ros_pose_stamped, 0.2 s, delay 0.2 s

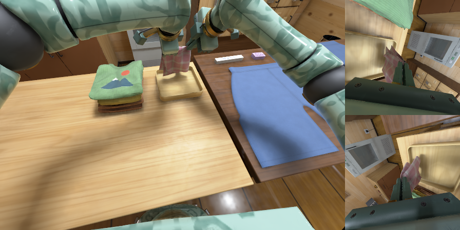R 696 -117 164, 60 33 -73, -75 -9 -66, 3. L 683 -20 164, 65 8 -76, 75 10 65, 4. Base. Head -5 55. Camera 209 -6 409, 57 -5 -82, -9 -100 0
right_pose: {position: {x: 0.6957, y: -0.1168, z: 0.1641}, orientation: {x: -0.724, y: 0.583, z: -0.139, w: 0.341}}
right_gripper: {position: 0.0032}
left_pose: {position: {x: 0.6828, y: -0.0200, z: 0.1642}, orientation: {x: 0.618, y: 0.706, z: 0.257, w: 0.232}}
left_gripper: {position: 0.0038}
base: {forward: 0.0000, left: 0.0000, turn_left: 0.000}
head: {pan: -0.087, tilt: 0.960}

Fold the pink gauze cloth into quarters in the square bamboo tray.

right_pose: {position: {x: 0.7056, y: -0.1137, z: 0.1621}, orientation: {x: -0.721, y: 0.580, z: -0.146, w: 0.349}}
right_gripper: {position: 0.0021}
left_pose: {position: {x: 0.6941, y: -0.0173, z: 0.1615}, orientation: {x: 0.616, y: 0.702, z: 0.265, w: 0.239}}
left_gripper: {position: 0.0012}
